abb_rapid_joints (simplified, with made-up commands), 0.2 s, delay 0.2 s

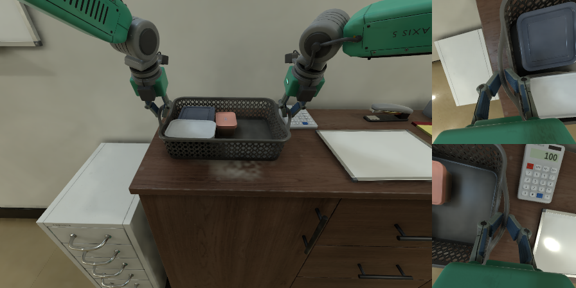R joints 123 27 57 87 103 62 -124, 638 -205 892, 37 1 -93, -3 -100 -2, 7. L joints 139 -1 20 82 -25 -40 28, 646 156 887, 35 -2 -94, -4 -100 0, 6. Torso joints 135. Base. Head 0 36. Camera 131 -1 1154, 81 0 -59, 0 -100 0
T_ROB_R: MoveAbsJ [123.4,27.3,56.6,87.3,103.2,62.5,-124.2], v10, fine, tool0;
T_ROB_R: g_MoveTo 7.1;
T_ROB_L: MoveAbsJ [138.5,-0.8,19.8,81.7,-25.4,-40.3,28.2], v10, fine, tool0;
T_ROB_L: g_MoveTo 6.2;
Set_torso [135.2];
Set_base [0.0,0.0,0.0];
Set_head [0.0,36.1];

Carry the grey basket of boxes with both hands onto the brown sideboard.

T_ROB_R: MoveAbsJ [123.5,27.0,56.7,87.3,103.4,62.6,-124.1], v10, fine, tool0;
T_ROB_R: g_MoveTo 18.4;
T_ROB_L: MoveAbsJ [138.6,-1.0,19.9,81.8,-25.4,-40.3,28.3], v10, fine, tool0;
T_ROB_L: g_MoveTo 19.0;
Set_base [0.0,-0.1,0.0];
